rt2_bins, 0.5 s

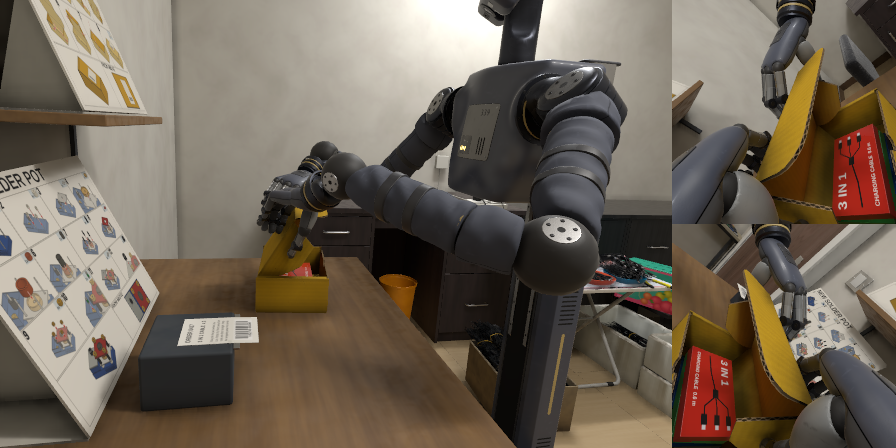R 511 -94 915, 35 20 -91, 50 79 37, 53, tips 15 14 124, 20 82 126, 4 82 125, -13 79 122, -27 80 109. L 527 49 916, 29 -29 -91, -28 88 -37, 62, tips 15 -8 124, 21 -85 125, 4 -85 125, -12 -85 122, -27 -84 111. Base. Camera 621 859 1133, -23 -95 -22, -97 22 5

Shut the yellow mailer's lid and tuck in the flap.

0 121 128 104 149 119 161 117 127 126 128 128 129 128 128 128 128 128 127 128 128 127 128 121 130 104 105 123 95 109 127 124 128 128 129 128 128 129 128 128 131 128 128 132 127 128 128 128
